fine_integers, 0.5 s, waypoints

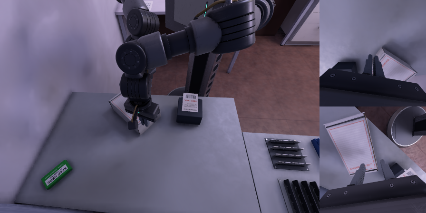R 509 62 175, 1 0 -100, -100 -2 -1, 44. L 632 201 182, 1 0 -100, 35 -94 0, 5. Base. Camera 778 459 701, -38 -43 -82, -70 71 -5
50867,6183,17451,-22384,21965,-150,4396,63231,20071,18205,30883,5614,210,510,0,0,0

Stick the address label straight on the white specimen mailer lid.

51645,6172,16958,-22413,22019,-63,4396,63978,20091,17584,30898,5619,77,755,55,0,-10
